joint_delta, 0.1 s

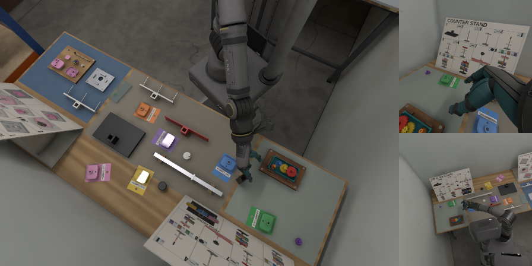R joints 21 6 75 129 -27 -2 72, 297 392 935, -21 59 -78, 94 34 -1, 41, tips 13 2 105, 13 76 107, 5 37 60. Torso joints 471. Base. Camera 493 375 1640, -20 -26 -95, -75 66 -2

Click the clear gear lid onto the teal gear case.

R537459458504524510513501t500502500i500504499m500500499 B500500500
